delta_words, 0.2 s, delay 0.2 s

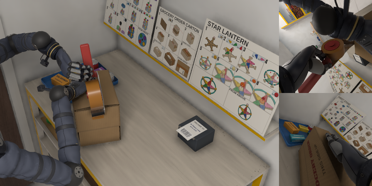R -257 1003 1231, 13 93 33, 34 -36 87, 30, tips 55 104 74, 26 144 96, 5 153 102, -18 145 97, -40 123 85. L -188 793 1120, 95 29 10, -4 -22 97, 13, tips 25 -34 123, 19 -67 127, 4 -58 124, -12 -52 120, -27 -56 109. Base. Camera 1993, 0 62 78, 100 0 0

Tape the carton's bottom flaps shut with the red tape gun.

R right 2 down 4 near 1 tipnear 1 close 16t500500500i499495504m498496504r500500500l500500500 L right 3 up 2 tipnear 4 ccw 2 tipleft 1 close 13t484470484i500530487m500505498r500500500l500499500 B500500500
